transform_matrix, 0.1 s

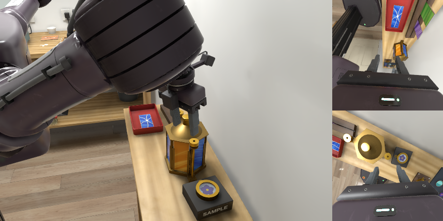R 441 -175 1066, 16 2 -99, 25 -97 2, 50. L 444 196 1124, -15 -59 -80, 97 -25 0, 45. Base. Camera 148 -655 1449, 38 76 -52, 89 -45 -1
right matrix: 0.954 0.255 0.156 0.441 0.255 -0.967 0.017 -0.175 0.155 0.023 -0.988 1.066; gripper: 0.050
left matrix: 0.197 0.969 -0.145 0.444 0.772 -0.245 -0.586 0.196 -0.604 0.004 -0.797 1.124; gripper: 0.045
base: 0.000 0.000 0.000

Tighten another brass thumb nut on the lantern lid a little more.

right matrix: 0.932 0.252 0.259 0.416 0.251 -0.967 0.040 -0.178 0.261 0.028 -0.965 1.093; gripper: 0.070
left matrix: 0.197 0.970 -0.145 0.444 0.772 -0.244 -0.586 0.196 -0.604 0.004 -0.797 1.124
